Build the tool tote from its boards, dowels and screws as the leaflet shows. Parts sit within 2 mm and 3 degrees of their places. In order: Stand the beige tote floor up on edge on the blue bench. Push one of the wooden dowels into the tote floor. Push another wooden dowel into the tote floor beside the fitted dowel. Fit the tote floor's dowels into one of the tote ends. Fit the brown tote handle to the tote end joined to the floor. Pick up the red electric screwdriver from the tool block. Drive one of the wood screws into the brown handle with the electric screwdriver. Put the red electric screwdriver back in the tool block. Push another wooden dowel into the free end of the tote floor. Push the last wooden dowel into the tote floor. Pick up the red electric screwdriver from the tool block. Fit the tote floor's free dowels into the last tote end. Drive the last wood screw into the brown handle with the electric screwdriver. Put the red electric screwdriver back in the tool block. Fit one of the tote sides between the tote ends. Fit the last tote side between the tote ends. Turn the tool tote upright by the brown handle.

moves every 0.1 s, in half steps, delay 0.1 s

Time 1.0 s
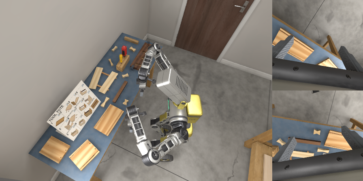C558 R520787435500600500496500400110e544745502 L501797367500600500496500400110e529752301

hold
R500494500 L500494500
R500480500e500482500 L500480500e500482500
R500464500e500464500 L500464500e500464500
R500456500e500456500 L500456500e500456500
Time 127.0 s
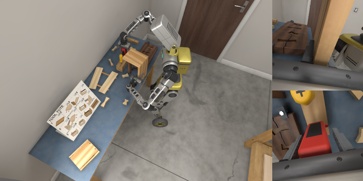C558 R480829573500600500408500538070e532751616 L526838515556500583583500444018e535816413

hold
hold
R498500499
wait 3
R500468500
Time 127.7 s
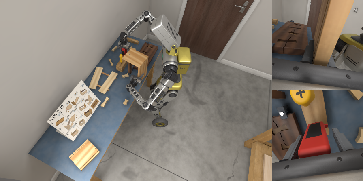C558 R480829573500600500408500538070e532751616 L526838515556500583583500444018e535816413

R500438500 L500494500
R502426501e515468500 L499466497497500497500
R502430505500500500497e515470500 L496432494494502493500
R504440521500496500500e520480509 L489410484490504483500
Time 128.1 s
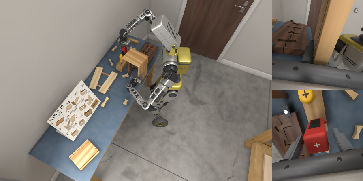C558 R480819573500600500408500538070e534747617 L526836515556501583583497444018e534815412

R506454540499490497490 L485402474484508471500
R510472561499484497500 L481400468478508466500
R513488580500480500491 L480404465478508466500
R515504594500476500500 L481410468479508464500
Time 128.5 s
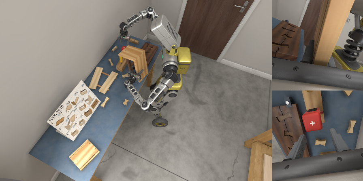C558 R481808583501600500405501530049e543746623 L522813509560502580576467444018e530801405

R516516597500476500496 L484414471479506463500
R516530597500476500500 L484424476479504463500e490458489
R516542592502476501496 L485434478481504463500
R517550591502478501500 L488444484482502461500
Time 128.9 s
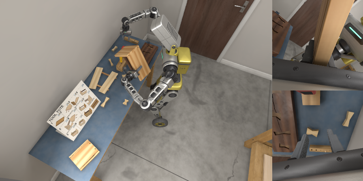C558 R485812605500600499401500512041e553754631 L519796503563498577558435451018e527792403

R515552590500478500496 L490452489482500461500
R515554590500478500500 L492464492484498462500
R515554590500478500496 L495472498484496462500
R516554588500476500500 L494478499482496461500
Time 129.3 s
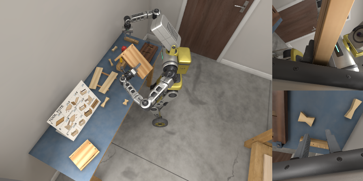C558 R488824625500600499400500495033e559761636 L516787500561491579533413464018e528788401

R515554590502476501495 L494482499482496461500
R515554590502478501500 L493488501481496463500
R515552585500478500500 L490492502481496463500
R513552574500480500500 L488496501480498465500e502488495
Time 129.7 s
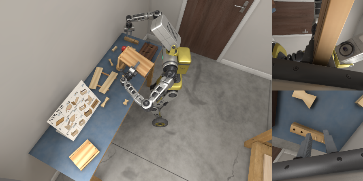C558 R491836644500600500402500478028e561766637 L515784500555487583504402482018e530786399

R511552559500484500500 L488502501479498464500e499484497
R504552535 L486506502476500465500
R501548513502496501497 L486508502474500465500
R501528503 L485510504475500467500
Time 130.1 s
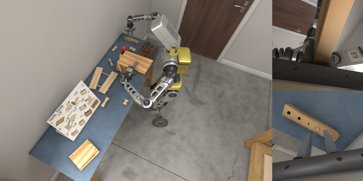C558 R493848655500600499405500469028e558769636 L512786501550489586475403503018e529782398

L485512504477502468500
R501500498 L486516507478502466500
R500500500 L484518511476500465500
L484520512477500464500
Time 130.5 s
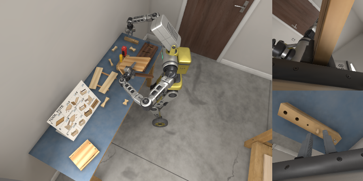C558 R493850655500600500405500468025e558770636 L508790502548494587449417522018e527781400

L482522516477500464500
L482528521478500462500
L481530524478498462500e477492523
L481534529476498459500e475496526
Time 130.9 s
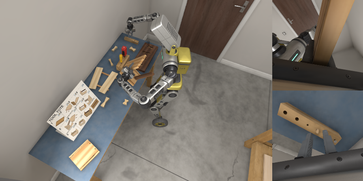C558 R493850655500600500405500468025e558770636 L504796506547497588428441537018e522780404

L481536533477498457500
L480540535479496458500
L479540537478496460500
L481542533480496461500
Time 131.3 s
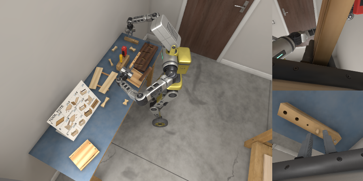C558 R493850655500600500405500468025e558770636 L499805513544499590413474543018e516781412

L483542530483496464500
L489546519488498477500
L496542509494500489500
L501526503
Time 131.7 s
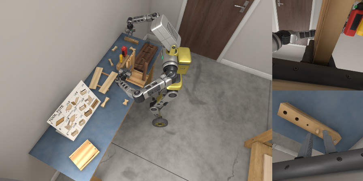C558 R493850655500600500405500468025e558770636 L496815519543500590410497543018e513786418

hold
hold
L501496498500500496500
hold
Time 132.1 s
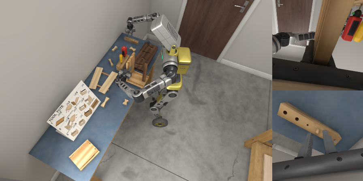C558 R493850655500600500405500468025e558770636 L496817519543500590410498543018e513786418

L500496500500500496500
hold
hold
L503510499498500495500
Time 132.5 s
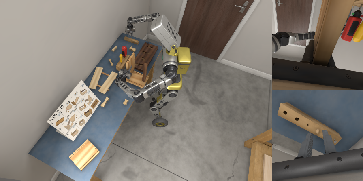C558 R493850655500600500405500468025e558770636 L496817519543500590410499543018e513786418

R500502500 L503522499
R501512498 L501524498
R501524498500502500500 L500518500500500496500
R500526500 L500514500
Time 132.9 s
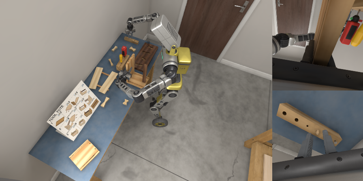C558 R493853655500600500405500469025e557771636 L496822519543500590410501543018e513789419

R502520501 L500510500
R500510500 L500504500
hold
hold
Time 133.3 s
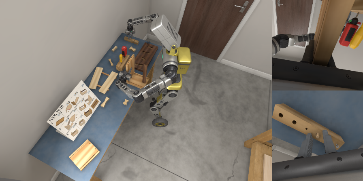C558 R493856655500600500405500469025e556772635 L496824519543500590410501543018e513790420

R500500500500500500475
hold
hold
hold
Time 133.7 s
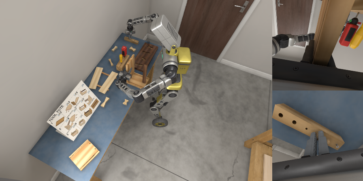C558 R493856655500600500405500469006e556772635 L496824519543500590410501543018e513790420

hold
hold
R500472500
R500444496
R503434479
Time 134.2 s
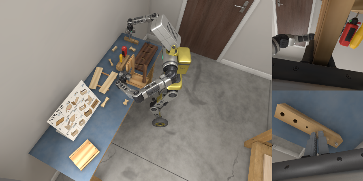C558 R493850655500600500405500469006e558770636 L496824519543500590410501543018e513790420

R502434461
R501432444
R501432428
R502432420
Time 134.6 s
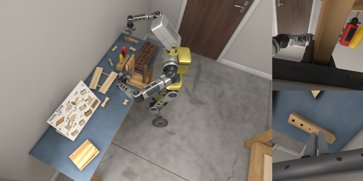C558 R494835643500600500405500469006e564766638 L496824519543500590410501543018e513790420

R502434420498500499500
R502436420
R502438420
R501440418
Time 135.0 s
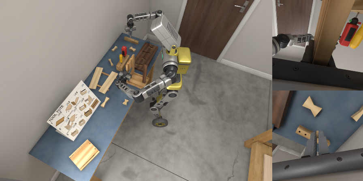C558 R494820625500600500405500469006e565764638 L496824519543500590410501543018e513790420

R498444414e480474491
R498452410e473470488
R499456408e470468484
R500462406
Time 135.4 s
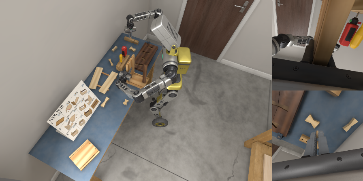C558 R494809605500600500405500469006e560757635 L496824519543500590410501543018e513790420

R499466403
R498466401 L500500500499500497500
R498466401
R498468401
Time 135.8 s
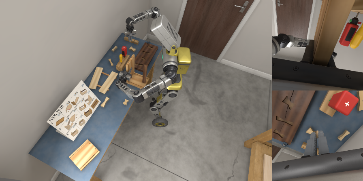C558 R494801584500600500405500469006e550751629 L496824519543500590410501543018e513790420

R497468403e451460457
R497468403e452458450
R498468401e452460444
R498470401
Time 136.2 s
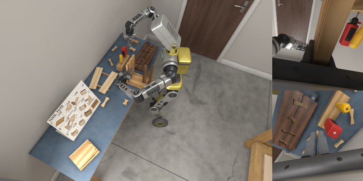C558 R494794562500600500405500469006e539742618 L496824519543500590410501543018e513790420

R498472401
R498474401
R496478400
R497480398e466472419
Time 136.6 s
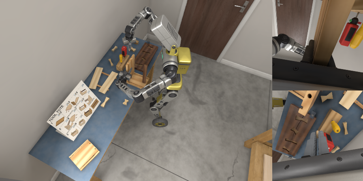C558 R493788539500600500405500469006e529736602 L496824519543500590410501543018e513790420

R499482399e471474417
R499482399e474482414
R497488403e478488416
R497504427
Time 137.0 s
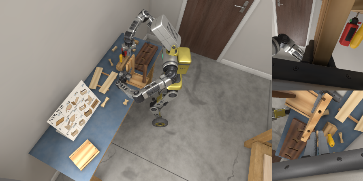C558 R493785517501600500405501469006e523731583 L496824519543500590410501543018e513790420

R498518455
R499516482
R500506496
hold
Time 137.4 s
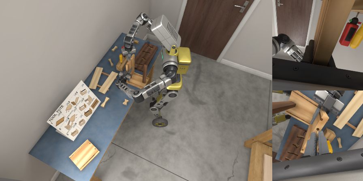C558 R493787511500600500405500469006e521732577 L496824519543500590410501543018e513790420

hold
R498508499497500501500
R498516499
R500520500
R500518500
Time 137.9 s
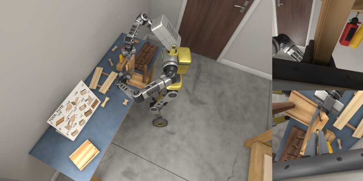C558 R493790511500600498405499469006e520733578 L496824519543500590410501543018e513790420

R500518500
R500518500
R500524500
R500528500
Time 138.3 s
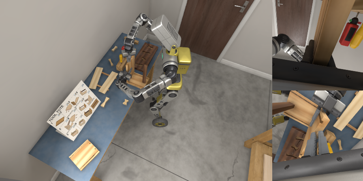C558 R493793511500600498405499469006e520734578 L496824519543500590410501543018e513790420

R500532500
R498534499
R497528501
R497524501501500498500
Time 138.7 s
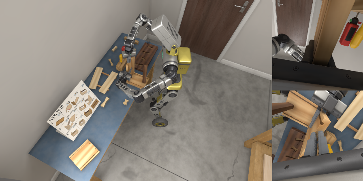C558 R493795511499600498405499469006e519735579 L496824518543499590410501543018e513790420

hold
hold
R499512502
R499504502501500498520
R499502502
